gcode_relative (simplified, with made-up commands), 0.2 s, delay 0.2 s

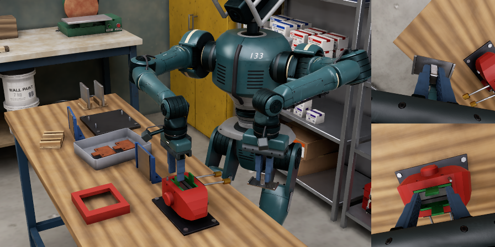R 538 2 144, -1 0 -100, -52 -86 0, 45. L 540 277 211, 0 0 -100, 8 -100 0, 13. Base. Camera 1665 719 865, -79 -48 -39, -52 86 0

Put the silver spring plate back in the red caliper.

T1 G91 G1 X-29.7 Y-39.9 Z13.0 A0.0 B0.0 C0.0 S67.3
T2 G91 G1 X-3.4 Y-47.4 Z-0.3 A0.0 B0.0 C-6.2 S0.0
